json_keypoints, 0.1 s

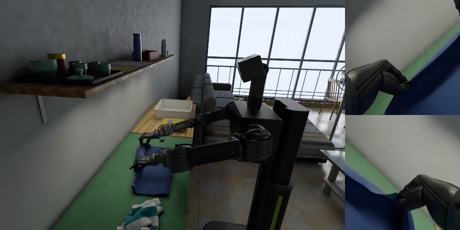R 676 -202 848, 47 7 -88, 87 12 48, 0, tips 13 30 105, 18 42 105, 3 41 107, -11 38 102, -23 73 92. L 626 45 839, 47 0 -88, -88 0 -47, 0, tips 13 -30 105, 18 -42 105, 3 -41 106, -11 -38 102, -24 -73 92. Base. Camera 306 910 1500, 14 -93 -35, -99 -15 2
{"right": {"points": [618.8, -210.2, 953.7, 667.0, -203.1, 843.6, 684.4, -200.8, 853.2], "thumb": [12.7, 30.1, 105.1], "index": [18.0, 41.7, 105.4], "middle": [2.5, 41.2, 106.9], "ring": [-10.5, 37.7, 102.4], "little": [-23.0, 73.1, 92.3]}, "left": {"points": [569.4, 44.9, 944.6, 617.1, 45.1, 834.1, 634.7, 45.0, 843.5], "thumb": [13.1, -30.2, 105.0], "index": [18.2, -41.5, 105.3], "middle": [3.2, -41.3, 106.5], "ring": [-10.5, -38.2, 102.1], "little": [-23.5, -73.1, 92.4]}, "base": [0.0, 0.0, 0.000]}

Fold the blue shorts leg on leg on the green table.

{"right": {"points": [624.1, -213.1, 971.5, 666.2, -206.9, 858.8, 684.1, -204.5, 867.4], "thumb": [20.0, 74.7, 74.3], "index": [13.9, 16.4, 89.8], "middle": [5.4, 25.2, 96.7], "little": [-22.5, 73.3, 92.2]}, "left": {"points": [574.0, 46.3, 960.1, 615.8, 46.3, 847.1, 634.2, 46.3, 855.8], "thumb": [19.5, -73.9, 74.4], "index": [13.6, -14.8, 89.4], "middle": [4.9, -26.2, 96.8], "ring": [-10.6, -38.9, 102.2], "little": [-23.5, -72.8, 92.8]}, "base": [0.1, 0.0, 0.000]}
